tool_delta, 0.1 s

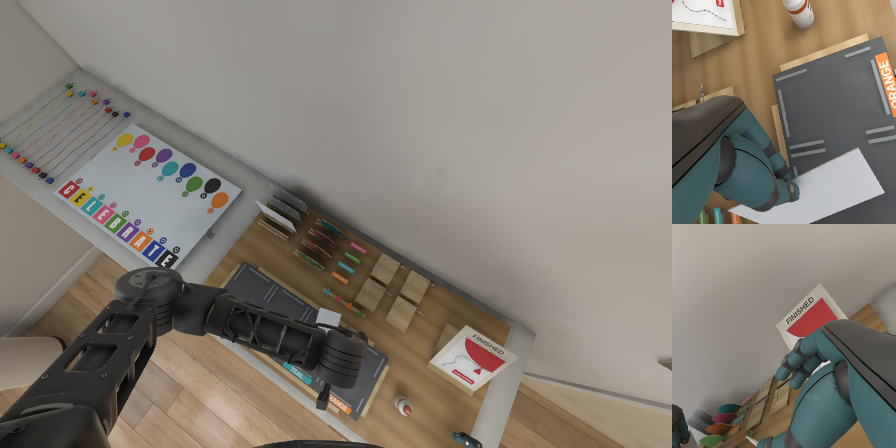R 247 726 -254, -72 13 68, 69 -1 72, 58, tips 15 10 124, 24 83 126, 6 83 125, -10 40 66. L -5 727 -31, -51 84 20, -84 -53 10, 0, tips 15 -40 125, 17 -52 126, 6 -44 67, -10 -41 59. Base. Head 3 69. Camera 873, 0 93 36, 100 0 0

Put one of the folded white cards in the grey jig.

R500500500500500500500t500500500i500500500m500500500r500500500 L538465476492493520500t501494498i501505498m500500500r500500500 B500500500 E499500
